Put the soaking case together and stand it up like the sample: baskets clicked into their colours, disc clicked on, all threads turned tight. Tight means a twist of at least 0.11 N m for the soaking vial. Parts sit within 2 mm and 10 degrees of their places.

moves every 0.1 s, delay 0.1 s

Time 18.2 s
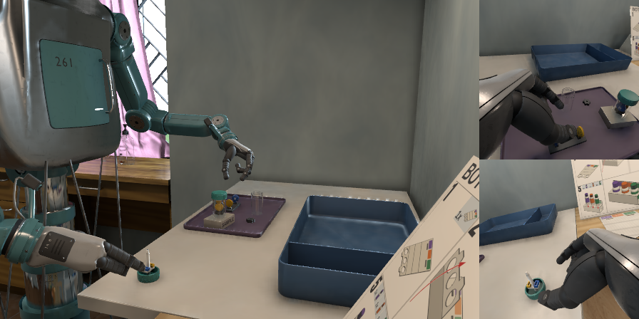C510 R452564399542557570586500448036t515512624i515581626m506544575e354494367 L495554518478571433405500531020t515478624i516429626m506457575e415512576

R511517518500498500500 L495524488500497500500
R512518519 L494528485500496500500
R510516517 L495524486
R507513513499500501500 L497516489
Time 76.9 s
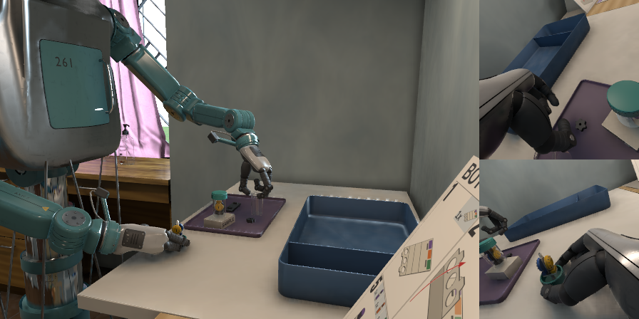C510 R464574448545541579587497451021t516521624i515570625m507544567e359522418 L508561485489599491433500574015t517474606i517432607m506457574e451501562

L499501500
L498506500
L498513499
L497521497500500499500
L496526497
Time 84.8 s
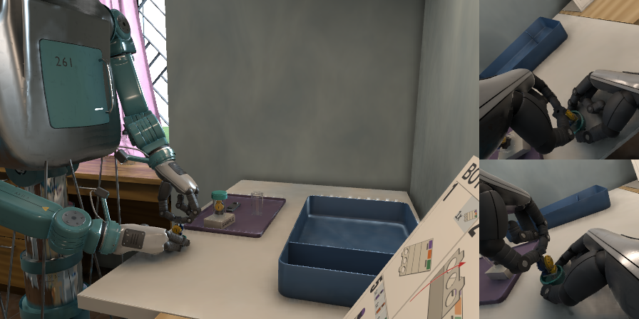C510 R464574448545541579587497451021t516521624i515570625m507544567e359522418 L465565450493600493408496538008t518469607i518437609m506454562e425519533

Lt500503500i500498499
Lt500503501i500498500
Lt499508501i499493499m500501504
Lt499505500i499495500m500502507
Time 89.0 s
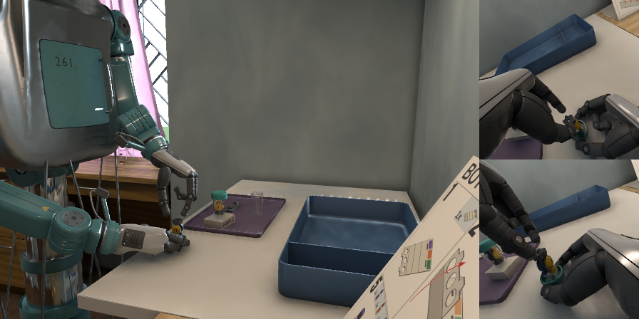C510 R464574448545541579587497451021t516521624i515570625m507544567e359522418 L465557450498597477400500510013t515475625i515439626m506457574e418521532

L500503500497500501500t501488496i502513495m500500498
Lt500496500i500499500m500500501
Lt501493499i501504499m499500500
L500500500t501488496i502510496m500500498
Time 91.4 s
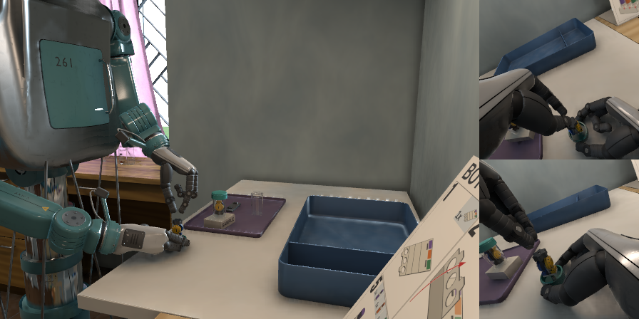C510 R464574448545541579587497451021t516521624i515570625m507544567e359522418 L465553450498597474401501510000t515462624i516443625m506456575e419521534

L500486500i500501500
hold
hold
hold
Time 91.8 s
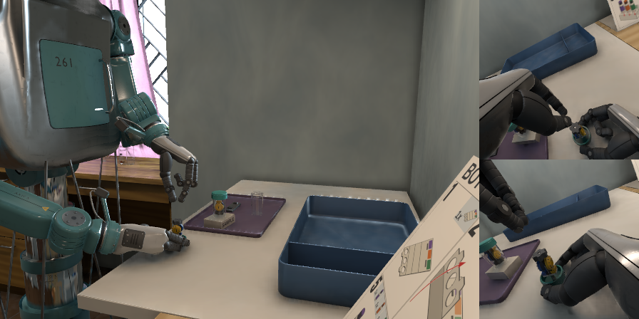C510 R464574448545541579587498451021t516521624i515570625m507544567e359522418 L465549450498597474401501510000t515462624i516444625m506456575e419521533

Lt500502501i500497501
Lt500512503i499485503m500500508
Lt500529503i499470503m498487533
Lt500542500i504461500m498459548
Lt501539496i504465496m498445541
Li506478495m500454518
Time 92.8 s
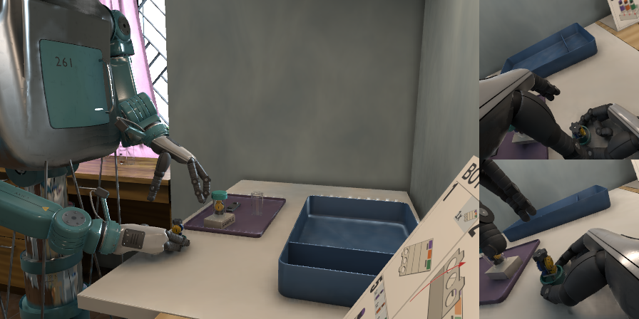C510 R464574448545541579587497451021t516521624i515570625m507544567e359522418 L465549450498597474401501510096t515512623i521398626m504395626e419521533

Rt500503500i501497499 L500502499501496500500t500495501i500503500m500506500
Rt501500500i500499500 L500504498503492501500t500490501i500508500m500512500
Rt500499500i500501500 L499505498503490501500t500485501i500508499m500512500
Rt500498500i500502500 L500505499503490500500t499487500m500512500e499498488
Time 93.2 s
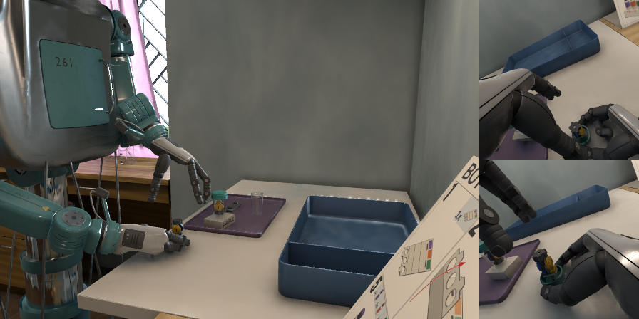C510 R464574448545541579587498451022t516520624i515570625m507544567e359522418 L465551450499597477400499503086t516505624i521405627m504402625e417521529

Rt500498500i500503500 L500506499504491500500t499488500i500507499m500512500e505497490
Rt500497500i500503500 L500505498504491500500t500489500i500511500m500512500e510496490
R498498496t499491500i500510500m500500503 L500505498504490501500t500494500i500506500m500505500e511496490
R496495492t499490500i500510500m500500505 L500505499503490501500t500495500i500505500m500505500e512496490
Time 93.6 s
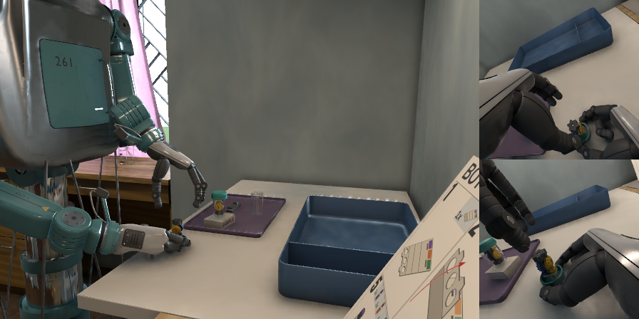C510 R464574448545541579587498451026t517517624i515573626m507544567e359522417 L465553450502598482401500489059t515490624i521415625m504416625e421519525

R491490485t499493500m500500505 L499505499503491500500t500498500m500501500e511495490
R487484477t499499500m500500504e483492469 L499506499503491500500t501488499i500509500m500505499e511495490
R484477471500500499500 L500509499t500499500i500501500m500501500e509496494
R483473469501499498500 L500513499501498500500t500489499i500508499m500505499e507498499
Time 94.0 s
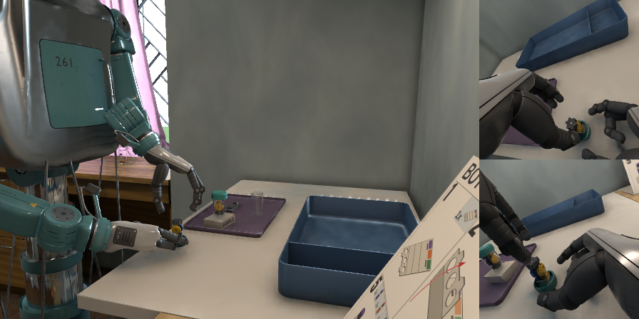C510 R460569440545542579587497451038t515510624i515582625m507544573e352519406 L465555449504599486403500476048t516483624i521421625m504420625e425517521

R487475475501499492500 L500519500t499505500i500498500m500499500e507498502
R491480481502499486500m500500501 L500525501t500504500e509498503
R492482486503499482500 L500526501e509498502
R493481486503498481500 L500523500e505499500
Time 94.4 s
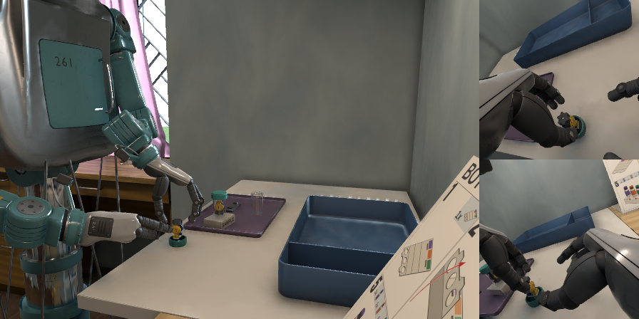C510 R455560431548536580587489452037t515511624i515583625m507544574e346517407 L465563449504599487403500475048t515484624i521421625m504420625e427517522

R494481487502498481500 L500517499
R495481487502499482500 L500513500
R496484490502499485500e507502501 L500510500
R497489493502499489500e506500496 L500507500e504498499
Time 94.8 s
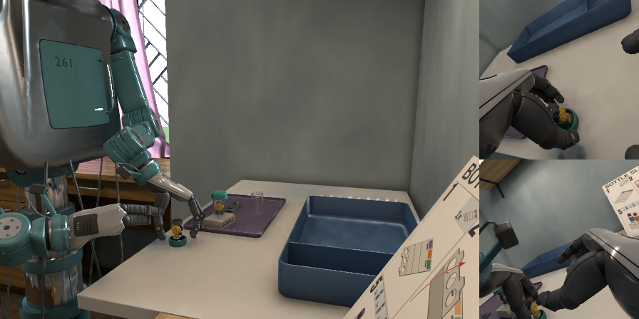C510 R452550425554518582581465453037t515511624i515583625m507544574e348519414 L465571449504599487403500475051t515486624i521420625m504420625e428516522

R499495496 L500504500
L500501500
R500500500500500500500
R500500500
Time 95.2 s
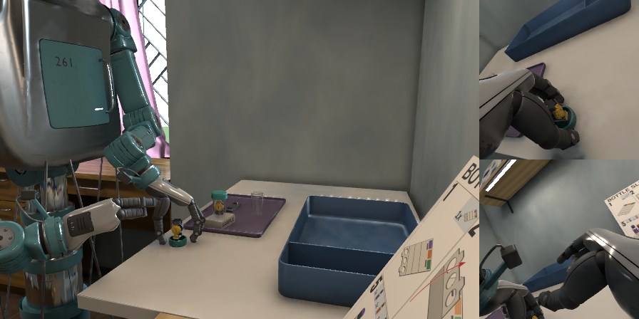C510 R452548424555513583579460454037t515511624i515583625m507544574e349519413 L465573449504599486403500475051t515486624i521420625m504420625e429516522

hold
Rt500499500i500501500
Rt500494501i502507501m499501511
Rt500486501i505515501m498513534
Rt500481499i507517500m499543548
Rt501483498i506515498m501558539
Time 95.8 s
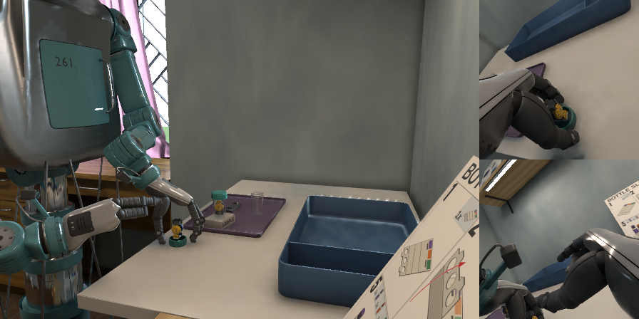C510 R452548424555513583579460454054t515502625i518594627m505548597e349519413 L465573449504599486403500475051t515486624i521420625m504420625e429516522

Ri505509498m502544518
Rm501525502
Rm500511499
hold
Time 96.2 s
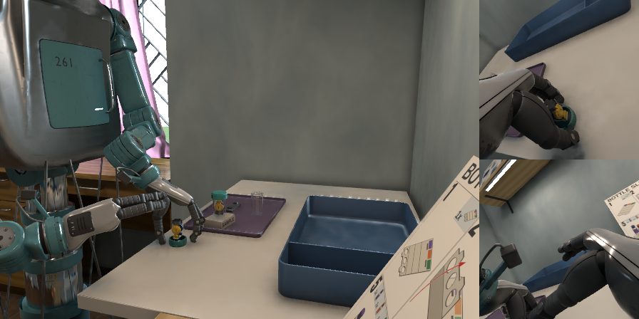C510 R452548424555513583579460454096t516488623i524605625m506601626e349519413 L465573449504599486403500475051t515486624i521420625m504420625e429516522

Rt500505501i500494501m500492500 Lt500495500i500505500m500504500
Rt500510501i500488501m500488500
Rt499513501i500489500m500488500 Lt500495500i500505500m500504500
Rt499513500m500489500 Lt500496500i500505500m500504500
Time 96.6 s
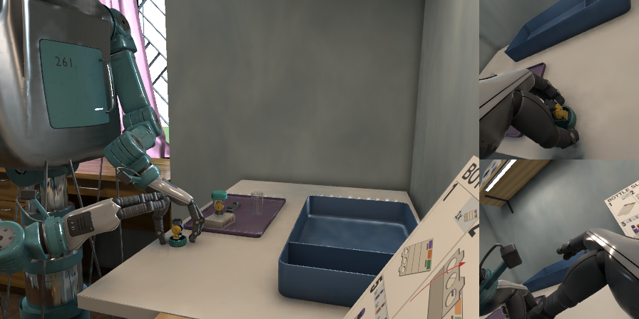C510 R452548424555513583579460454085t516495624i524595627m506595625e349519413 L465573449504599486403500475044t515482624i521424625m504423625e429516522

Rt499512500i500494499m500488500 Lt500496500i500505500m500504500
Rt500512500i500489500m500489500 Li500505500m500504500
Rt500505500i500497500m500499499 Lt500497500i500505500m500504500
Rt501515499i499492500m500494499 Lt500496500i500505500m500504500
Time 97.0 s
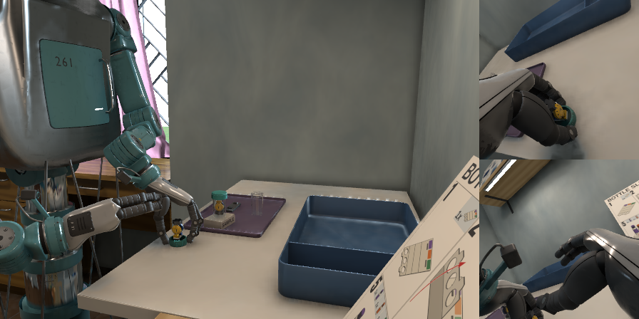C510 R452548424555513583579460454059t515510624i524585626m506582625e349519413 L465573449504599486403500475036t515479624i521429626m504427625e429516522

Rt500502500i500498500m500498500 Lt500501500i500500499m500504501
Rt500506500i500496500m500496500 Lt500499500i500502500m500499501
Rt500496501i501498500m500500501 Lt501486497i500509498m500503499
Rt500498500 Lt502472492i499518495m500507497
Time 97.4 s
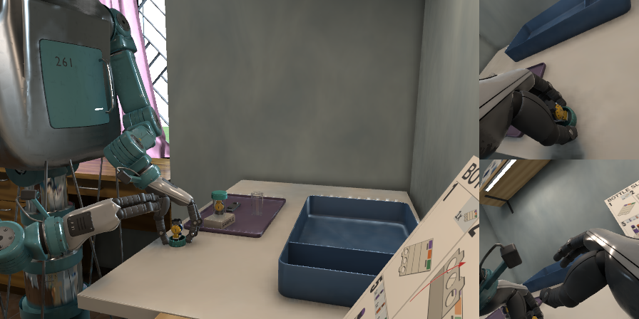C510 R452548424555513583579460454050t515516624i524582626m506580625e349519413 L465573449504599486403500475035t515480624i521431625m504429626e429516522

Rt500497500i500499500 Lt503465488i499523492m500511496
hold
R500499501500500499500 L500498500t503467488i499524491m501512496
R501497502500500498500 L500495500m501513496
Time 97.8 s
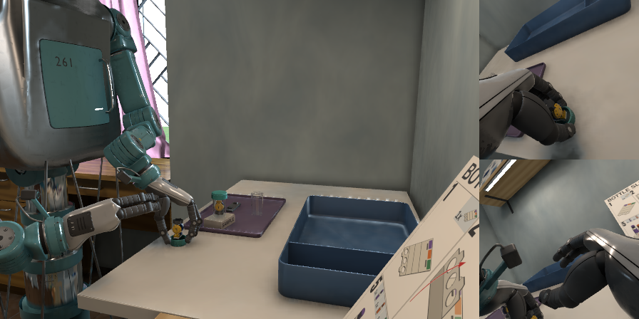C510 R452548424555513583579460454052t515513625i524580626m506580626e349519413 L465573449504599486403500475027t515474624i522434625m503430625e429516522

R502495502501500496500 L501490501498500501500t503472490i499520493m501512496
R503492503501499494500 L502484501495500503500t502478493i499515495m501509497
R503491504501499494500e505501498 L502480502492500506500
R503491504501500494500e504501496 L503477503488500508500t503478493
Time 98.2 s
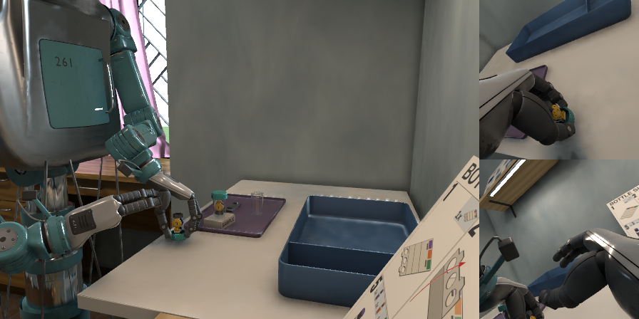C510 R453545425555508583577455454052t515513624i524580626m506580626e351520414 L465567449501598482403496475027t515475624i522435625m504430625e430516525

R503491504500500493500e505501497 L504475504485500509500
R504491504500499493500e507501499 L504475504483500509500
R504491504501499494500e507501499 L504476503483500510500
R503491504501499494500e506501499 L504477503484500510500
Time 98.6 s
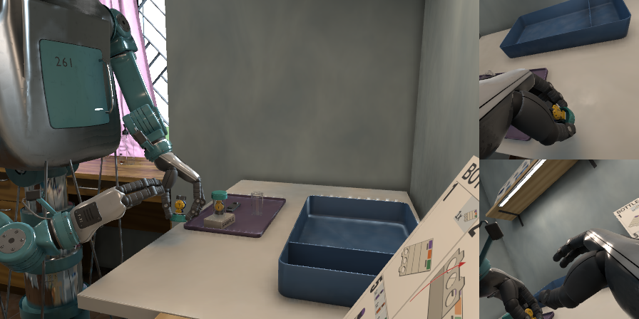C510 R454541427555503584572449454052t515513624i524580626m506580626e353520413 L466557450488591461405478478028t516475624i522434625m504430625e432517536

R503491504501500493500e507501498 L504478503484500510500
R503492504501500493500e507501498 L504480503483500510500
R504492504501499494500e508501498 L504481503483500510500
R504491505501499494500e508501499 L504482503484500509500
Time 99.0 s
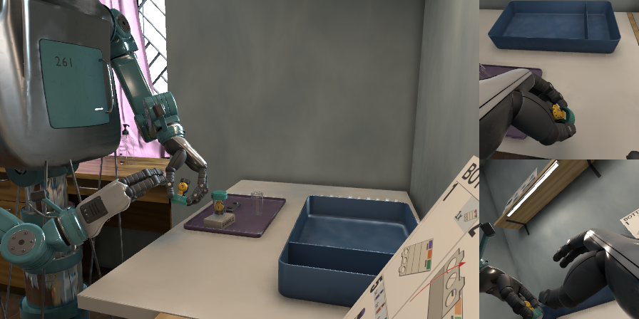C510 R456537428554496584567443454052t515513624i524580626m506580626e356521412 L467547450476576440409460486028t516475624i522434625m504430625e432517544

R504492505501499493500e508501499 L504483503484500509500
R503492505501499493500e509501499 L504482503483500510500
R504492505501500493500e509501499 L504483503483500510500
R504492505500500494500e509500498 L503482502483500510500
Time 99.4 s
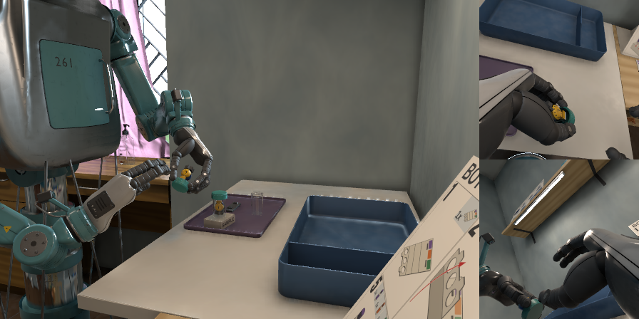C510 R457533430553490584562437454052t515513624i524580626m506580626e360521412 L469539451466556424416446497028t516475624i522434625m504430625e431516551

R504492505500499494500e509501498 L503483502484500510500
R504492504501499494500e510501498 L503483502484500510500
R505492506501499494500e509500498 L503483502483500509500
R506491508e507500498 L503483502483499509500
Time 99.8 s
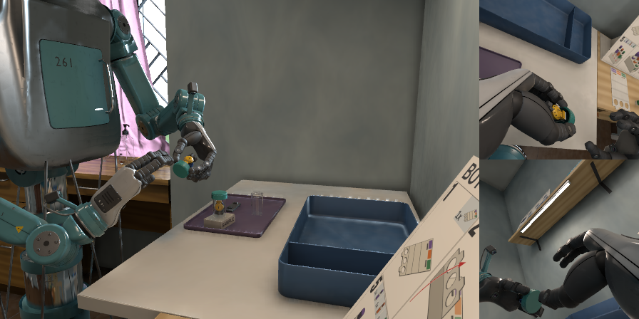C510 R459530432551484585557432453052t515513624i524580626m506580626e363521411 L470530451460531414425435511028t516475624i522434625m504430625e429516555

R506493509500500498500e504500500 L503485502486499509500
R505495509e503500500 L502488501489500507500
R504498507e502500500 L502493500492500504500
L501497500
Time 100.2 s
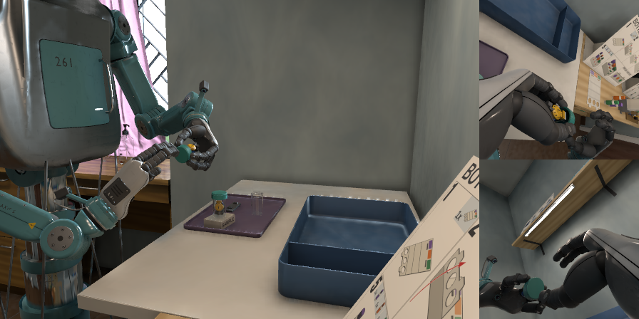C510 R461527436550483585555430454052t515513624i524580626m506580626e365521411 L471524452458510410432431524028t516475624i522434625m504430625e428516557

hold
R500500500
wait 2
R502499504
R505498508499499500500
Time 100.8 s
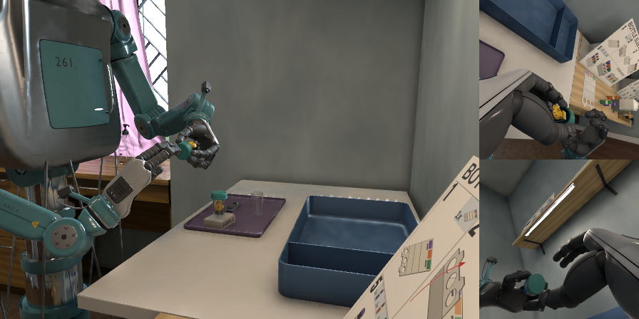C510 R462527437550483585555430453052t515513624i524580626m506580626e365521411 L471523452459508409433431525028t516475624i522434625m504430625e428516557

R509496514498498501500
R511496517498497501500
R510496516
R508497514499498500500
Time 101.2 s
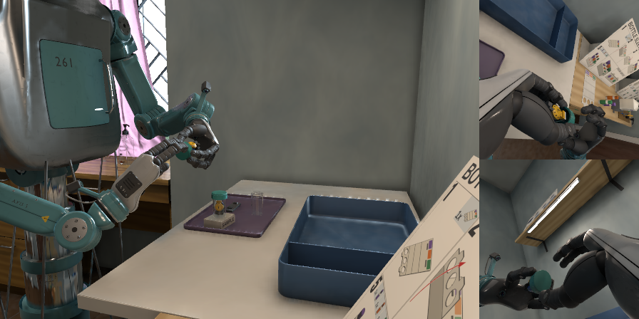C510 R465526443548485587557430457052t515513624i524580626m506580626e368522413 L471523452459508409433431525028t516475624i522434625m504430625e428516557

R507497512
R506498510
R504499508
R503499506
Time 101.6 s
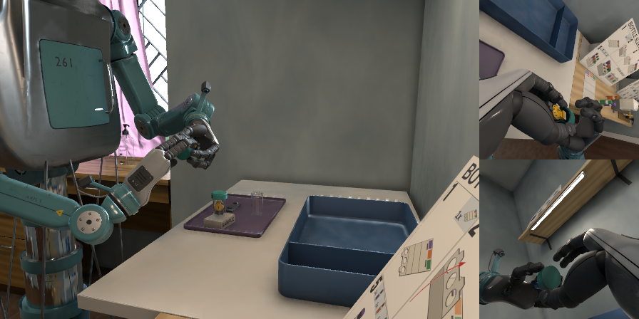C510 R468525447547485587557430458052t515513624i524580626m506580626e370522414 L471523451459508409433431525028t516475624i522434625m504430625e428516557

hold
hold
Li498516495m500508498
hold
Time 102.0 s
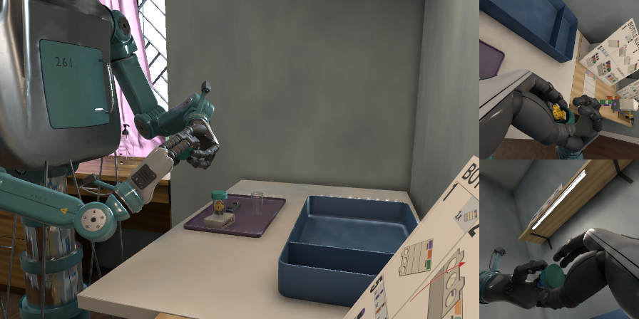C510 R469524449547486587557430458052t515513624i524580626m506580626e371522415 L471523452459508409433431525028t516475624i522434625m504430625e428516557

hold
Rt500505500i500495500m500494500
hold
Rt500505500i500495500m500494500
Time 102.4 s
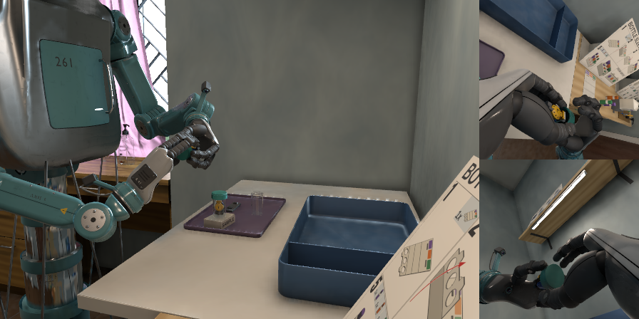C510 R469524448547486587557430458051t515514625i524580626m506579626e371522415 L471523452459508409433431525028t516475624i521434625m503430625e428516557

Rt500505500i500495500m500494500
Rt500504500i500494500m500494500
Rt500504500i500494500m500494500
Rt500499500i500494500m500494500
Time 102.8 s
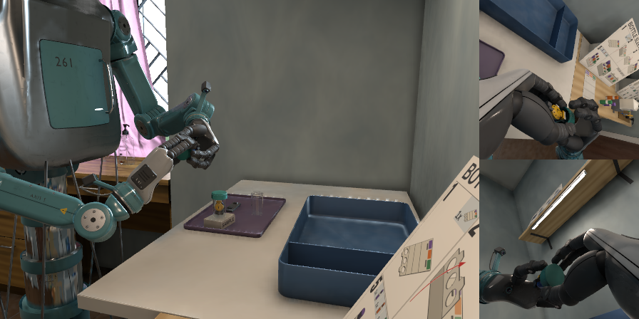C510 R469524448547486587557430458036t515519625i524572626m506570626e371522415 L471523452459508409433431525028t516475624i521434625m503431625e428516557

Ri500494500m500499500
Rt500507498i500497499m500496498
Rt502523495i499492498m500491496
Rt503534490i498487496m500486494
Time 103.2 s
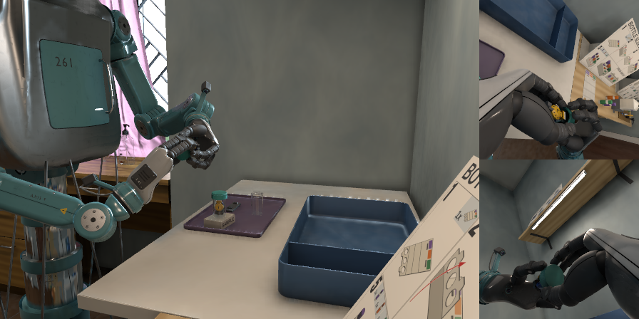C510 R469524448547486587557430458033t515520624i524568626m506567625e371522415 L471523452459508409433431525028t516475624i521434625m503431625e428516557

Rt502526493i498489497m500489496
R500500500t502526493i498487496m500487495
Ri498486496
Rt503526493
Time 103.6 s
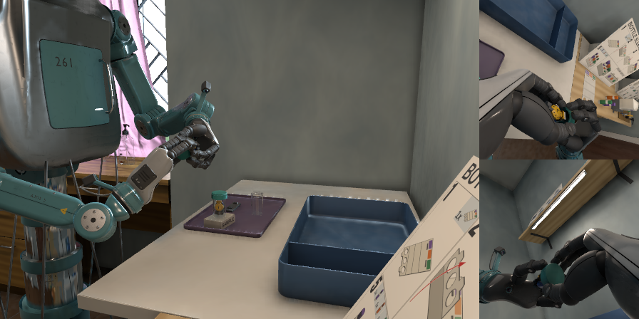C510 R469524448547486587557430458030t515523624i524568625m507567625e371522415 L471523451459508409433431525028t516475624i521434625m503430625e428516557

Rt503527492m499487495 Lt501477493m501508497
Ri498486496
Rt503528491m499486495 Lt500482495i500512496m501506498
Rt503529491i498485496 Lt500494499i500504499m500502500
Rt503530490i498485495m500486494 Lt500501500i500499500m500499500
Lt500501500m500499500
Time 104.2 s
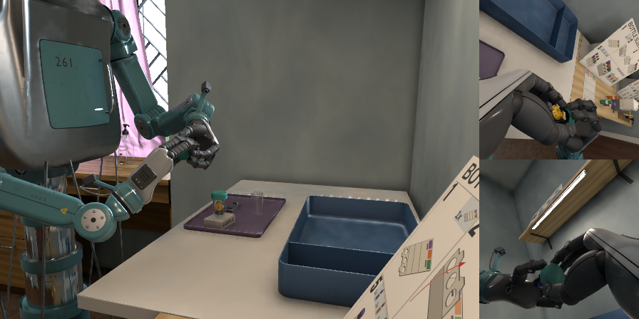C510 R469524448547486587557430458029t515523624i524567625m506566625e371522415 L471523452459508409433430525032t516478624i521432625m503429626e428516557

Rt503531490m500485494 Lt500501500i499498500m500498500
Lt500501500i500498500m500498500
Rt503532489i498484495 Lt500505500i500493500m500495500
Rt504533488 Lt500510500i500488500m500491500
Rt504534488m499484494 Lt500508500i500490500m501493500
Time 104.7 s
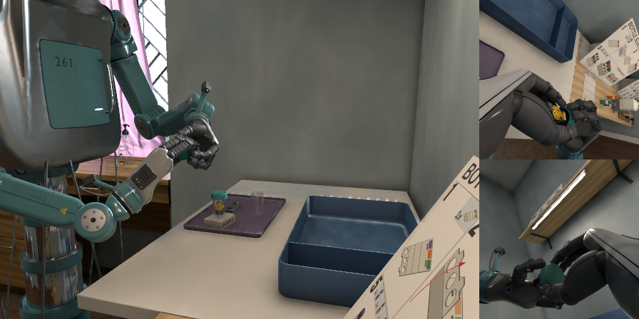C510 R469524448547486587557430458029t515523624i524567625m507566625e371522415 L471523452459508409433431525039t516481624i521428625m503425626e428516557

hold
Lt499501500
hold
hold
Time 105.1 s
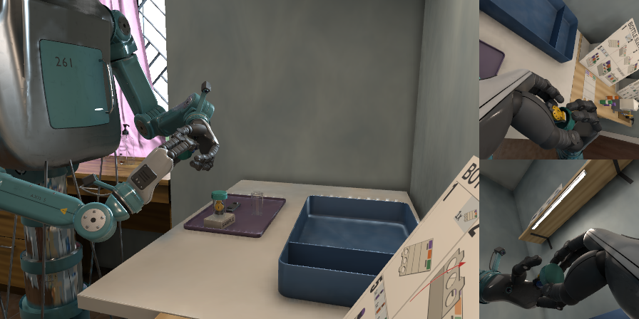C510 R469524448547486587557430458028t515523624i525567625m506566625e371522415 L471523452459508409433431525053t515487624i521420625m504420626e428516557

L501500504
L504499509
L508498519
L513498528
L517500535501499498500
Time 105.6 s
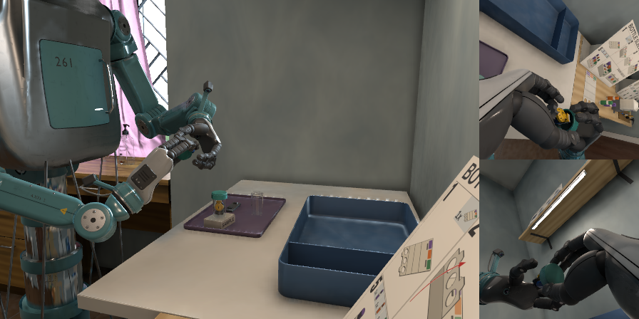C510 R469524448547486587557430458028t515523624i525567625m506566625e371522415 L473523456459508409432431525053t515487624i521420625m504420626e428515560

L520502539502498495500
R500500499496498500500 L520505539504496490500
R499500498492496499500 L519509537505493487500
R499499496488494498500 L519513535506492485500
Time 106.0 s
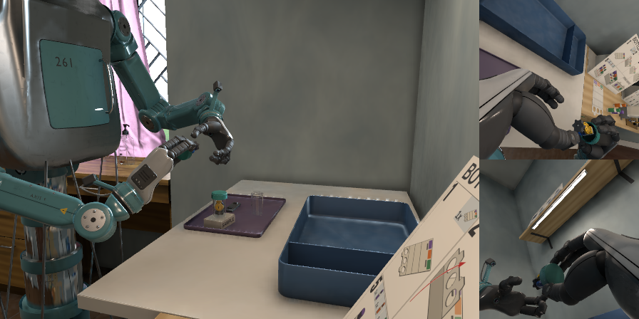C510 R469525448545489589558428462028t515523624i525567625m506566625e371521412 L482524473464516408425437519053t515487624i521420625m504420626e427510574

R498498494485492498500 L519517535506492484500
R498498494483491498500 L520519535506492484500
R498499494483491498500 L520520535506492484500
R499499495483491498500 L519521535506492485500e488493514
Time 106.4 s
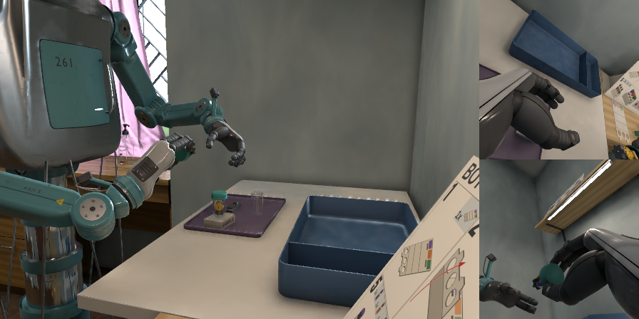C510 R467525446535508594559420485028t515523624i525567625m506566625e373518400 L490532488480530407411455505053t515487624i521420625m504420626e421507581

R499498495482491497500 L519521535506492485500
R499498495482491497500 L519521534506492484500
R498498495483491498500 L518522534507492484500
R498499496483491498500 L518525534507492485500
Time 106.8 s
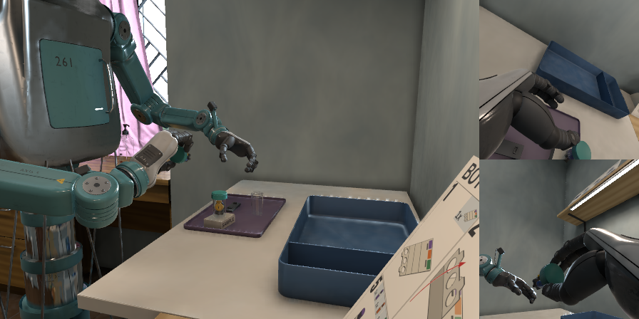C510 R466525444523531592556418514028t515523624i525567625m506566625e377513388 L499541503499541409403477491053t515487624i521420625m504420626e417505585

R498499496483491497500 L518527533506492485500
R499498496483491498500 L516524527504493488500
R499498496484492498500 L512518521504495491500
R499499497489495499500 L507510512
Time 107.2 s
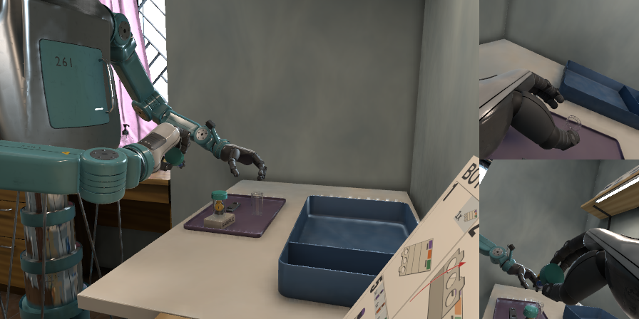C510 R465525443514550586551422537028t515523624i525567625m506566625e381508381 L506551514515546412402495481053t515487624i521420625m504420626e419502588

L502504504501499498500
Rt505534487i497483494m499484493
hold
hold
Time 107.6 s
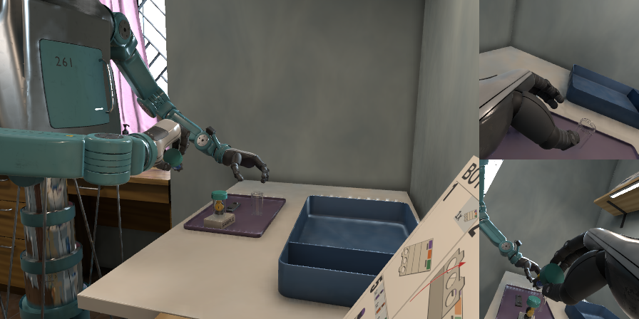C510 R465526442511558581548426547028t515523624i524567625m506566625e382505378 L508553517519547414402500479053t515487624i521420625m504420626e422500590

R499500499493496499500e504496496 L501506495
R498499498486493498500 L502514489
R499498497483491497500 L504523482
R499499497483491497500 L504528478
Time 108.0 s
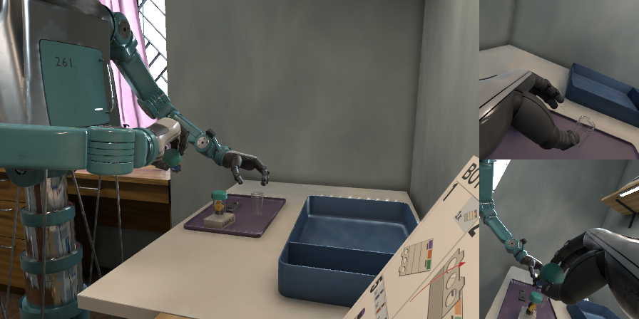C510 R464526441507568573543432559028t517524624i524568625m506566625e386501375 L508557514519547414402500479053t515487624i521420625m504420626e425502586

R498500497482491498500t503532488 L504524479500500501500
R497499497482491498500 L504518482
R497499497483491498500 L504513484500500500500
R498499497483491498500 L504510485
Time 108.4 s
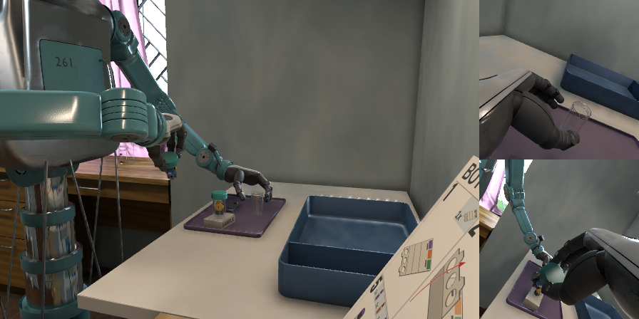C510 R463526439501584554532448580028t517524624i524568625m506566625e392494370 L510566506519547414402500479053t515487624i521420625m504420626e431506577

R498500498483491498500 L503508489
R498500498484492498500 L501506492
R498499499489495499500 L501503496
R499499499t502532488
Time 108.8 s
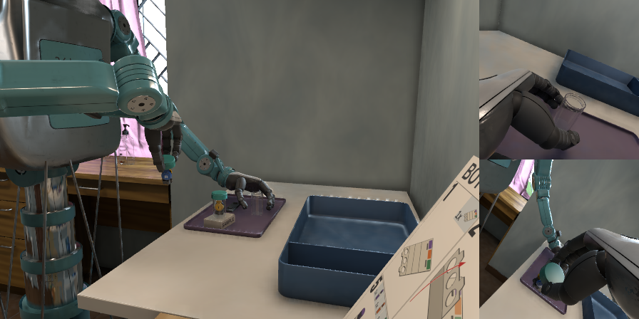C510 R462527437498594533520468593028t517524624i524568625m506566625e397488369 L511569501519547414402500479053t515487624i521420625m504420626e432508573

hold
L500500500
hold
Lt500494500i500505500m500506499
hold
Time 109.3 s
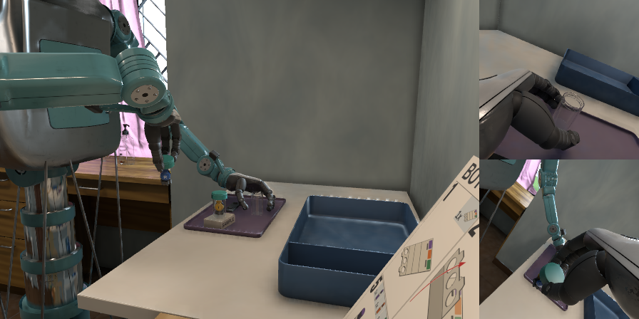C510 R462526437498595531520470593028t517524624i524568625m506566625e397488369 L511569501519547414402500479052t515487624i521420625m504420626e432508573

Li500505500
Lt500496500i500505500m500505500
Lt500496500i500505500m500504500
Rt501532488 Lt500496500i500505500m500504500
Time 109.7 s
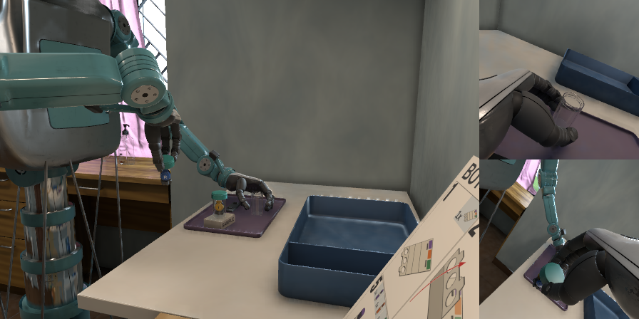C510 R462526437498595531520470593028t517524624i524568625m506566625e397488369 L511569501519547414402500479039t515481624i521426625m504427625e432508573

Lt500496500i500505500m500504500
Lt500496500i500505500m500504500
Lt500496500i500505500m500504500
Lt500501500i500505500m500504500
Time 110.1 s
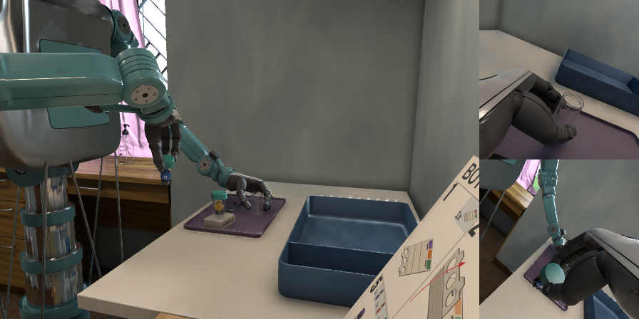C510 R462526437498595531520470593028t515524624i524567625m506566625e397488369 L511569501519547414402500479031t515477624i521432625m504431625e432508573

Lt500493499i500504499m500501500
Lt502479494i500512496m500505498
Lt503466488i499518493m500508496
Lt504465487i499521492m500510496
